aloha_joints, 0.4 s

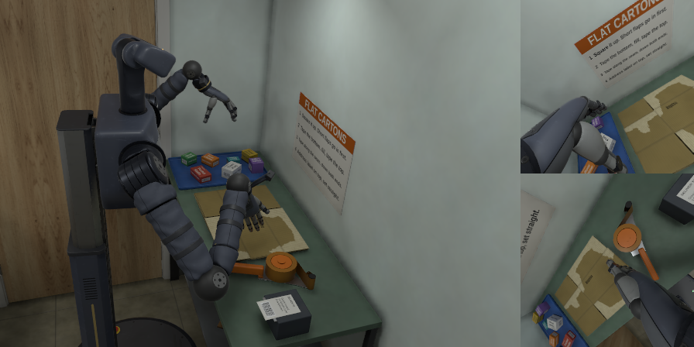R joints 32 34 -47 132 50 -81 148, 412 4 246, 7 94 -34, 38 -34 -86, 28, tips 56 104 75, 26 140 102, 4 154 102, -18 145 97, -39 121 88. L joints -10 58 47 131 74 -98 26, 375 419 356, 2 -15 -99, -99 -11 0, 96, tips 15 12 123, 21 -106 124, 4 -106 125, -13 -107 122, -28 -104 102. Torso joints 769. Base. Camera 76 -1348 1153, 23 84 -50, 97 -22 8
[-0.177, 1.019, 0.821, 2.279, 1.287, -1.719, 0.450, 1.00, 0.015, 0.012, 0.123, 0.021, -0.106, 0.124, 0.004, -0.106, 0.125, -0.013, -0.107, 0.122, -0.028, -0.104, 0.102, 0.560, 0.597, -0.812, 2.296, 0.867, -1.411, 2.582, 0.29, 0.056, 0.104, 0.075, 0.026, 0.140, 0.102, 0.004, 0.154, 0.102, -0.018, 0.145, 0.097, -0.039, 0.121, 0.088, 0.769, 0.000, 0.000, 0.000]

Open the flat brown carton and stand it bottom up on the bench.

[-0.333, 0.679, 0.896, 2.235, 1.181, -1.627, 0.370, 1.00, 0.015, 0.012, 0.123, 0.021, -0.106, 0.124, 0.004, -0.106, 0.125, -0.013, -0.107, 0.122, -0.028, -0.104, 0.102, 0.532, 0.597, -0.828, 2.254, 0.840, -1.364, 2.547, 0.30, 0.057, 0.104, 0.075, 0.026, 0.143, 0.098, 0.004, 0.153, 0.102, -0.017, 0.145, 0.097, -0.040, 0.123, 0.085, 0.770, 0.000, 0.000, 0.000]
